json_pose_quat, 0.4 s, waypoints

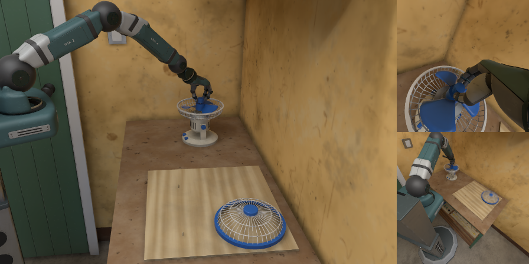R 793 132 205, 12 21 -97, 99 -12 9, 23, tips 14 28 124, 24 67 126, 7 67 124. Base. Camera -33 -1189 777, 47 77 -43, 85 -52 1
{"arm": {"position": [0.793, 0.132, 0.205], "rotation": [0.041, -0.739, -0.663, -0.115], "gripper": 0.023, "thumb": [0.014, 0.028, 0.124], "index": [0.024, 0.067, 0.126], "middle": [0.007, 0.067, 0.124]}, "base": [0.000, 0.000, 0.000]}

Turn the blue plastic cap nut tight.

{"arm": {"position": [0.793, 0.130, 0.204], "rotation": [0.186, -0.846, -0.440, -0.236], "gripper": 0.027, "thumb": [0.014, 0.026, 0.124], "index": [0.024, 0.070, 0.125], "middle": [0.007, 0.069, 0.125]}}
